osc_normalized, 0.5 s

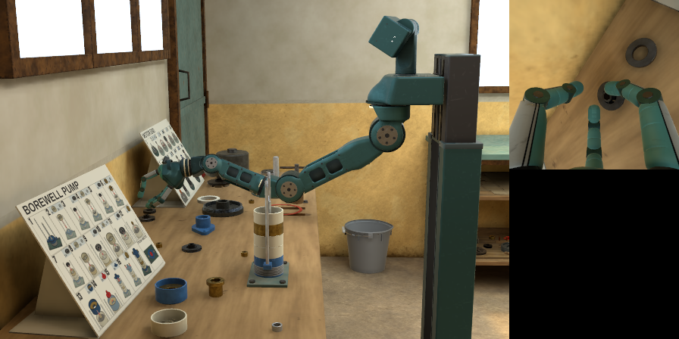R 841 -46 65, 71 7 -70, -70 -6 -72, 35, tips 0 -26 153, 22 13 152, -22 13 152. Base. Camera 333 1911 565, 8 -98 -20, -100 -8 -2

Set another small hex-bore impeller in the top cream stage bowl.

[0.042, 0.042, -0.210, 0.000, 0.000, 0.000, 0.53, 0.000, 0.000, 0.000, 0.000, 0.000, 0.000, 0.000, 0.000, 0.000, 0.000, 0.000, 0.000]
